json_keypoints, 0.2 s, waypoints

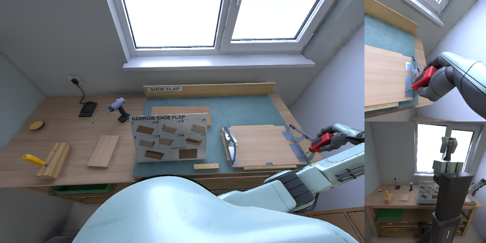R 168 -753 226, 0 1 -100, 68 -73 0, 35, tips 19 29 148, 30 83 149, 8 83 149, -13 51 67. Base. Head -20 52. Camera 100 -24 799, 57 -21 -79, -34 -94 0
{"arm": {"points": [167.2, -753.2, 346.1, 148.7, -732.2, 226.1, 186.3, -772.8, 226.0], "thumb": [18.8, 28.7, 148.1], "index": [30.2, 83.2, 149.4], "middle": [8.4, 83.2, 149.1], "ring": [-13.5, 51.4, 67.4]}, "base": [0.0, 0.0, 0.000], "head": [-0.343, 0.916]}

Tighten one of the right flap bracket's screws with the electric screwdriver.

{"arm": {"points": [167.3, -754.3, 339.9, 153.8, -737.9, 220.0, 181.6, -767.9, 219.8], "thumb": [23.1, 65.1, 135.3], "index": [28.2, 64.0, 143.7], "middle": [7.4, 63.6, 141.5], "ring": [-13.4, 50.6, 68.0]}, "head": [-0.345, 0.916]}
